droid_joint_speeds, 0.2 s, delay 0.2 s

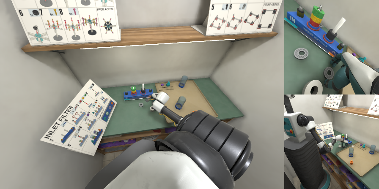R joints -15 33 102 8 -56 43, 374 -440 16, 0 0 -100, 88 -47 0, 53, tips 15 13 124, 23 85 124, 7 78 125, -10 42 63, -22 40 57. Torso joints 441. Base. Head -38 50. Camera 51 -52 720, 51 -39 -77, -62 -79 0

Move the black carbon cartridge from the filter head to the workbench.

[0.20, 0.38, 0.40, 0.34, -0.54, 0.15, 0.49, 0.000, -0.015, 0.003, 0.002, -0.011, 0.000, -0.002, 0.010, 0.000, -0.001, -0.002, 0.006, 0.000, 0.000, 0.000, 0.000, 0.000, 0.000, 0.00, 0.00, 0.00]
